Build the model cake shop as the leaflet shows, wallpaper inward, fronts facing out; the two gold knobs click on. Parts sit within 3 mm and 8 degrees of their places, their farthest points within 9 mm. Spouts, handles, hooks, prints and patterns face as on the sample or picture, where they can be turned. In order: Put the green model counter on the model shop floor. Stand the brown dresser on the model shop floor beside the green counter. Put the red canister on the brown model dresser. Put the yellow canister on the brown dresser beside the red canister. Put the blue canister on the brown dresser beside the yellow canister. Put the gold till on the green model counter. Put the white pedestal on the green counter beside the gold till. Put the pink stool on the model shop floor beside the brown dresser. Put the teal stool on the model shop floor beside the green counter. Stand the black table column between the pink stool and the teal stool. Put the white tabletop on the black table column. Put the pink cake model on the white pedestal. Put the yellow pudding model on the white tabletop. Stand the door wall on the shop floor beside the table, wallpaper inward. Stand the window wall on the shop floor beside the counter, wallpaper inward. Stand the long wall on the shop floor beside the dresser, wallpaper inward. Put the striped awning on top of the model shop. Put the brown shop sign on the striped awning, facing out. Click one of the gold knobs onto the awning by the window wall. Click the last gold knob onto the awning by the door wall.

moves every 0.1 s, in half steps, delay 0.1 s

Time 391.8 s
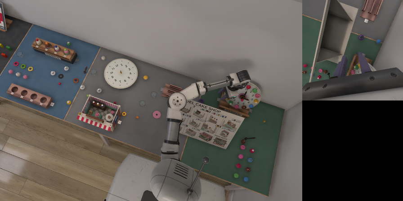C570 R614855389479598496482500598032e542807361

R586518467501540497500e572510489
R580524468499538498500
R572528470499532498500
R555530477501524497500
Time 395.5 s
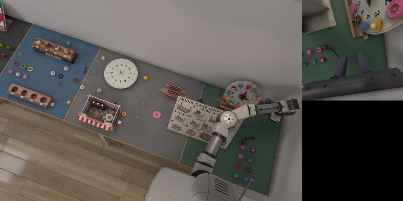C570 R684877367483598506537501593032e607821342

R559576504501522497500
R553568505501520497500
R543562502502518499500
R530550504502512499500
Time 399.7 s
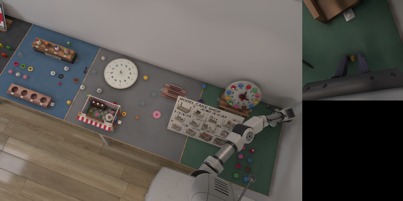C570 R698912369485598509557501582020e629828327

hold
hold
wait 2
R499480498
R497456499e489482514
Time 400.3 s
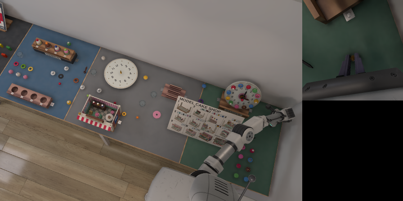C570 R698912369485598509557501582013e629828327

R492432501498498501500e478474519
R484418503498496501500e467462524
R471404504500494500500e458438528
R459398506500492500500e448424526
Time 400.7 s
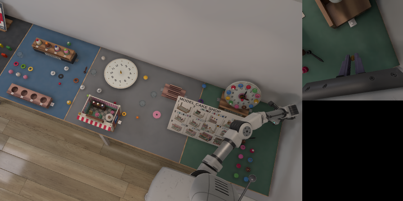C570 R696897369485599508556501583013e624822331

R442400509500488500500
R430410510498486501500
R421420510498484501500e417446531
R414426508498482501500e409460532
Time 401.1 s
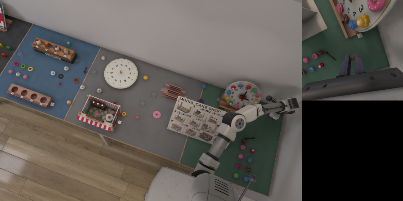C570 R683877371485599508549501587013e611807337

R407432509498480501500e404470530
R401438510498480501500e399480529
R399446509498480501500e398482522
R396452508498480501500e398488518
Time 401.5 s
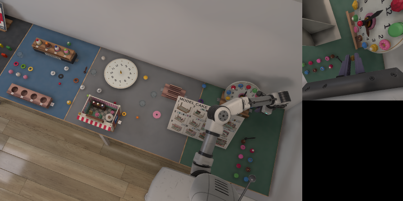C570 R664862373484599506536501593013e590799343

R393456507499480503500e399486509
R391460508501480502500e400482502
R390464504498478501500e397496501
R387468503498478501500
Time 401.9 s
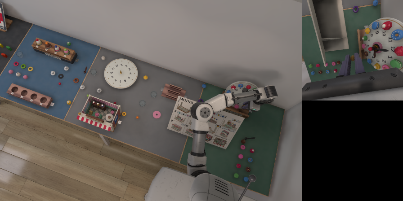C570 R641853374483598504523500597013e569795345

R387472503498478501500
R387474503500480500500
R388476500500480500500e404482467
R387480499498478501500e407480461
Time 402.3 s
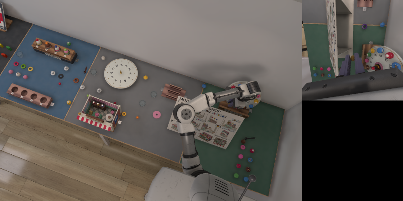C570 R618847374483599502507500600013e547794342

R386482497498478501500e410484457
R386484495498478501500e410490453
R385486493500480500500e415492449
R385488493500480500500e420494444
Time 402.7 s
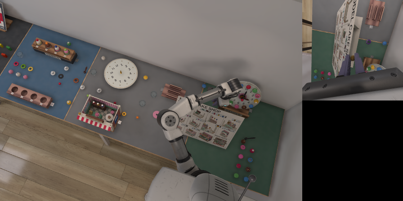C570 R594844373483599498491500600013e528791333

R385490493498480501500e423496443
R386492490498478501500e429498440
R386494490501478502500e432502438
R385496489501480502500e437504434
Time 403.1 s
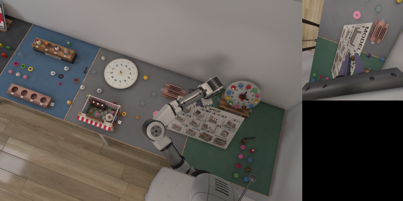C570 R570842371483599496476500597013e511790321

R385498489498480501500e441512437
R386500486498480501500e442524441
R385502484500480500500e446524439
R387504483500480500500e453516436
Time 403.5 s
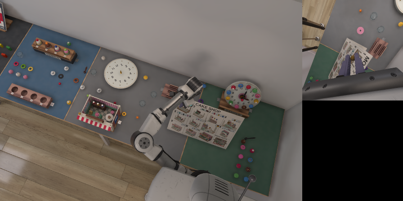C570 R546841368484598493463500593013e498793308

R386506482500480500500e460512437
R386508482501480502500e465512437
R386510482501480502500e470514439
R387512479498480501500e474514444
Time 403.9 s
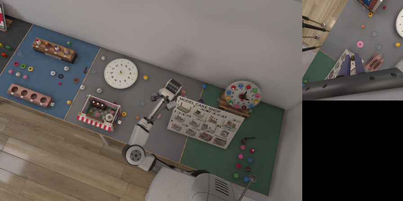C570 R522842365485599491449500586013e489796294

R389514478498480501500e476518447
R389516478500480500500e479516450
R390522475501482502500e483516453
R390524475501482502500e485516456
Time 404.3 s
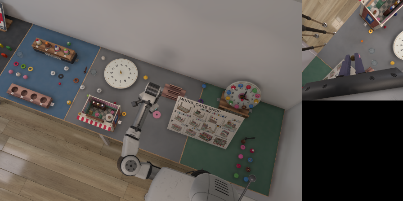C570 R499846360487599489437501578013e484800283

R392526475500482500500e486518465
R392530475500482500500e488520468
R394536474501482502500e488524475
R395542473499482503500e489526476
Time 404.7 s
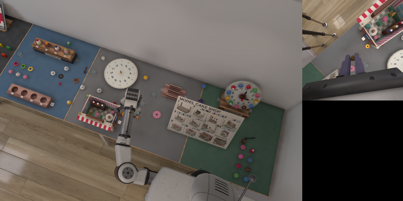C570 R476852355489599487428501569013e481804274

R402550472501484502500e489528481
R407558474500484500500e491532484
R425564479500488500500e491534491
R445564485501490502500
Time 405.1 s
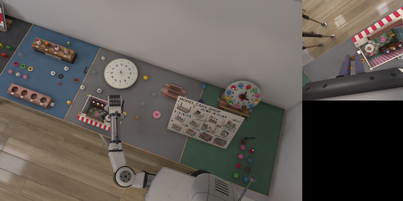C570 R456862349491599486420501560013e478810270

R469556490
R485544496
R496524500
hold
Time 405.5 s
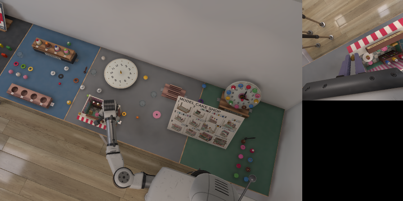C570 R450873347490599486418500557013e477816269

hold
hold
R500500500
R502504499
R502508499
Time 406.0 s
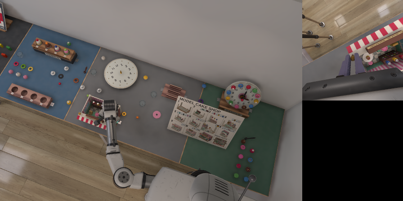C570 R450873348490599486418500557013e477817269

R502510499
R500510500
R500512500
R500512500
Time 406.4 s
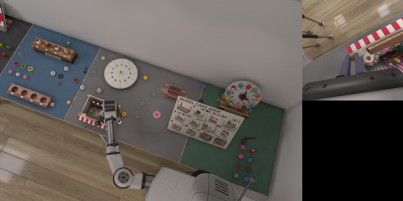C570 R451876348490599486418500557013e477818269

R500512500
R500512500
R502512499
R500500500
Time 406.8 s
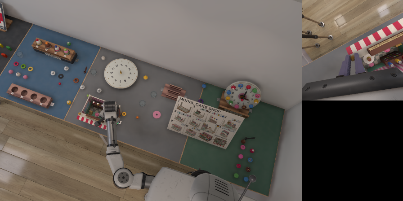C570 R450877347490599486418500557013e477819269

hold
hold
hold
hold
hold
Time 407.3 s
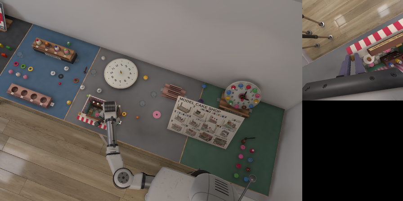C570 R450877347490599486418500557013e477819269

R501502502
R501504502
hold
hold
hold
R501502502
hold
R501500502
hold
hold
R501500502500500500513
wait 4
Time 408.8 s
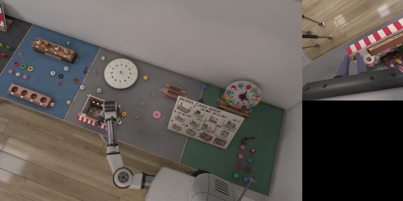C570 R451877348490598486418500557026e477819269

hold
R500490500
R500472500
R513456499
R535446495498500501500
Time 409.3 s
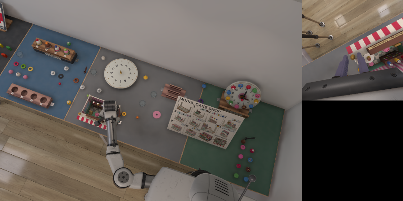C570 R451875348490598486418500557026e477818269

R558444491e506462489
R574444493496500502500e508460488
R584444491e507462492
R586446492496500502500e508464494
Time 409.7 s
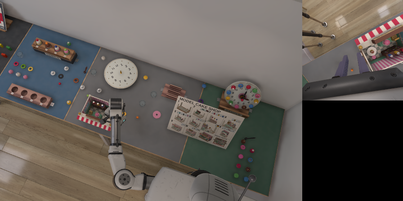C570 R461864346489598484418500557026e478811267

R587448489496498502500e508468499
R590450490496500502500e510466502
R590450490496500502500e511464506
R591450492496500502500e514462511
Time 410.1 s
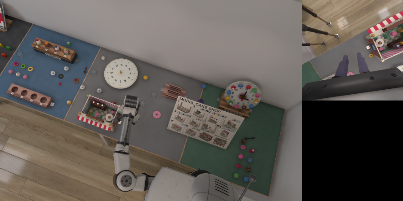C570 R479853344487598482418499557026e480804266

R586454492496500502500e513466514
R575460492e513470514
R561468494497500499500e507486516
R546476495497500499500e503498516
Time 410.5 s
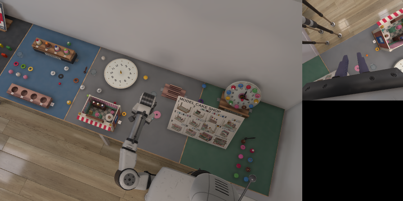C570 R497843342485597480418499557026e482797268

R530486498e500504513
Re501500506
hold
hold
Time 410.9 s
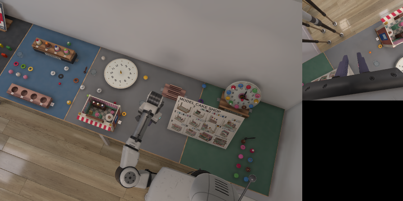C570 R504840341485597479418500557026e483796270

R500500500e497508503
Re491526509
hold
Re494516507
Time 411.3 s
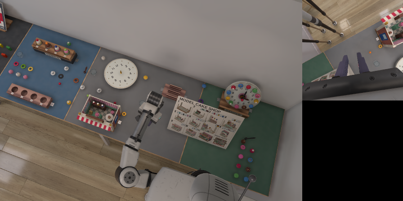C570 R504840341485597479418500557026e482798271

hold
hold
hold
hold
B500503500
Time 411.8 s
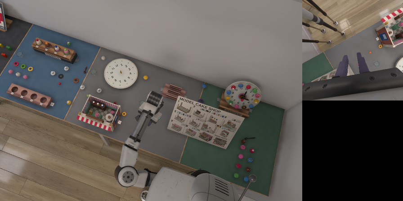C570 R503840341485597479418500557026e481801272

B500507500
B500513500
B500517500
B500522500
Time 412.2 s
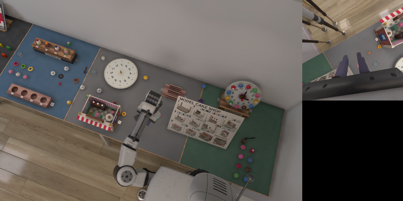C570 R501840342485597479418500557026e479801273

B500525500
B500529500
B500533500
B500536500
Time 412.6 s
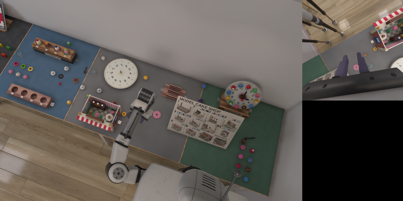C570 R491840346485597479418500557026e469801276

B500539499
B501541499
B501543500
B500544500
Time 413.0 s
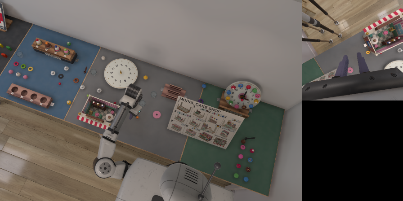C570 R477840351485597479418500557026e454801281

B500545500
B500545500
B500545500
B500545500
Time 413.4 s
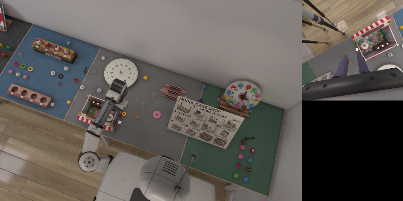C570 R459840357485597479418500557026e436801288

B500544500
B500541500
B500539499
B500537499
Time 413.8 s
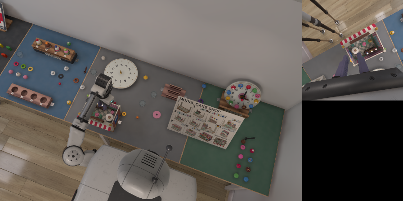C570 R441840363485597479418500557026e419801293

B500534500
B500530500
B501526500
B501522500
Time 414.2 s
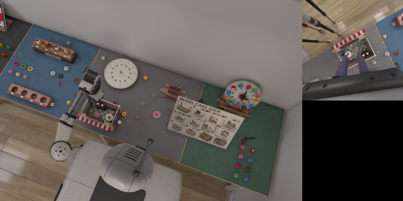C570 R428840368485597479418500557026e405801298

B500518500
B500514500
B500509500
hold
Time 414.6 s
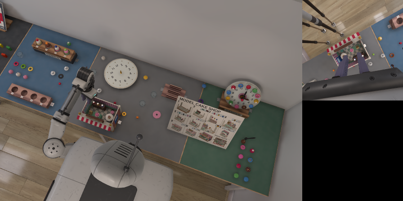C570 R420840371485597479418500558026e398801301

hold
hold
hold
hold
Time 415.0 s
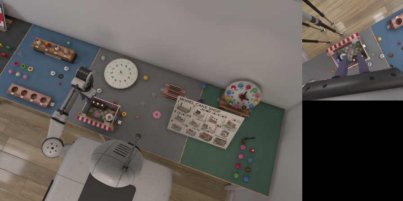C570 R420840371485597479418500558026e397801301

R519500498e506482499
R540502495498500501500e510476507
R560502492e511478515
R575504492496500502500e512482525
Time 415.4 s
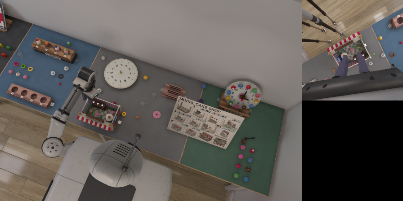C570 R423840371485597479418500558026e398798302

R588506490496500502500e512486536
R596506489497500503500e512496550
R600506487496500502500e516492554
R602508486495500503500e518496562
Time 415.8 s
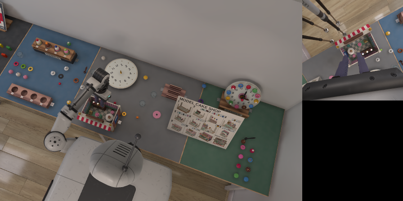C570 R441841369483596477418499558026e401795309

R602510486495500503500
R600512487496500502500e526502572
R590514490496500502500e526502567
R575516490e528498557
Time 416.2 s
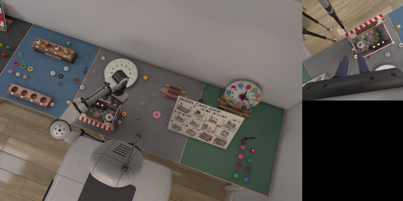C570 R462843366481595474418499558026e405794323

R554518493498500501500e523494540
R535518495e516498526
R517512499
hold
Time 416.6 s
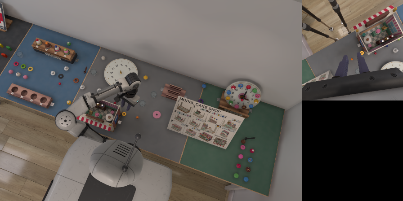C570 R474847364479594473418499558026e410793332

hold
hold
hold
hold
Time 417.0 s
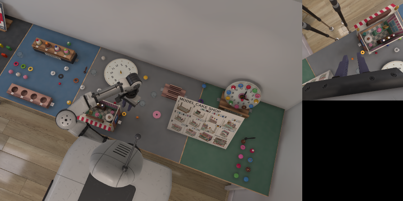C570 R475847364480594473418499558026e411793333

hold
hold
hold
hold
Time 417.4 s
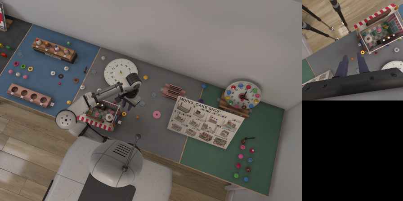C570 R475847364480594473418499558026e411793333

done
